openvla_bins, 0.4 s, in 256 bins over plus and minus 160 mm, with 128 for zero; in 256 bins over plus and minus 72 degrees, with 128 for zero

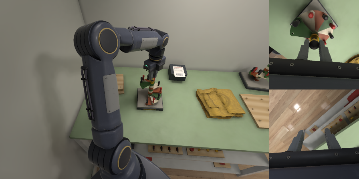R 534 315 372, 0 65 76, -75 -50 43, 50. L 101 -72 732, 0 65 76, 78 -48 41, 23. Base. Head 45 49. Camera 729, 0 -65 -76

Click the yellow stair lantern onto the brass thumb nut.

128 128 128 128 128 128 116 128 133 133 128 128 128 31 128 128 128 128 128
